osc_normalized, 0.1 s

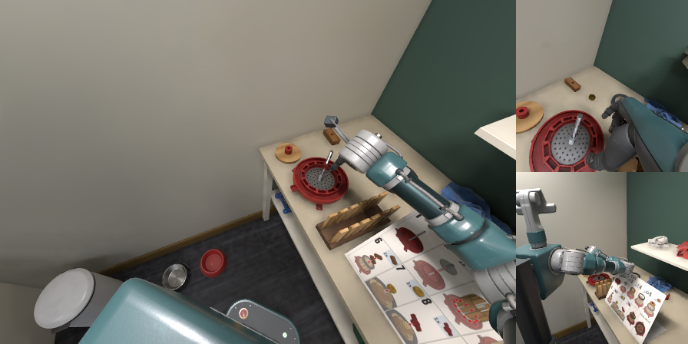R 603 -63 200, 17 23 -96, 86 -51 2, 45, tips 15 6 124, 15 89 126, 6 44 75, -10 40 66, -21 39 59. Base. Camera 123 25 692, 55 23 -80, 39 -92 0

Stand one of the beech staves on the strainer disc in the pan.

[-0.031, -0.025, -0.019, -0.017, 0.005, 0.117, 0.40, 0.000, 0.010, 0.001, 0.000, -0.006, -0.001, 0.000, 0.000, 0.000, 0.000, 0.000, 0.000, 0.000, 0.000, 0.000, 0.000, 0.000, 0.000]
